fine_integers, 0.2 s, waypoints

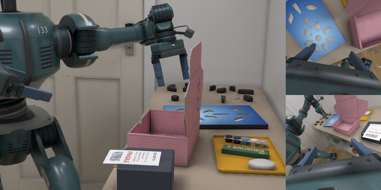R 439 -97 216, -19 91 -38, 97 11 -23, 110. L 304 419 147, 22 8 -97, 16 -99 -4, 110. Base. Camera 1302 -411 411, -79 56 -24, 58 82 0
43932,-9673,21589,-14669,-14050,-7238,11000,30416,41878,14683,-30485,-2410,-3517,11000,0,0,0

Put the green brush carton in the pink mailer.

43947,-9698,21582,-14661,-14049,-7230,11000,30427,41847,14698,-30480,-2408,-3528,11000,-376,3052,-669
